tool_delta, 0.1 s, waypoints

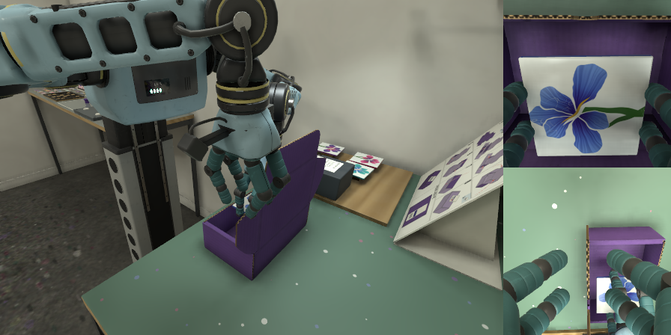R -1 203 307, 5 99 10, -77 -3 63, 30, tips 19 -23 131, 19 23 131, -19 23 131, -19 -23 131. L 33 319 457, 0 100 0, 63 0 77, 89, tips 19 52 131, 19 -54 131, -19 -53 132, -19 53 132. Base. Camera 416, 1 45 89, 100 -3 0

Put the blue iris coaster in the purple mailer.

R500500500499500499499t500499500i500500500m500501500r500500500 L499500560500500500485t500487501i500520502m500520501r500482502 B501500500
